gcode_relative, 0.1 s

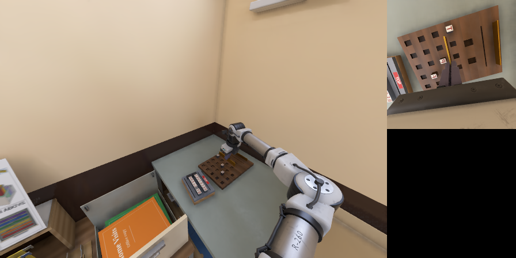R 890 51 894, 18 12 -98, 81 -58 8, 2. Base. Camera 255 32 1429, 82 30 -49, 35 -94 0

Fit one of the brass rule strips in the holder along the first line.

G91 G1 X-21.2 Y11.3 Z-0.7 A0.8 B0.6 C-0.8 S0.0
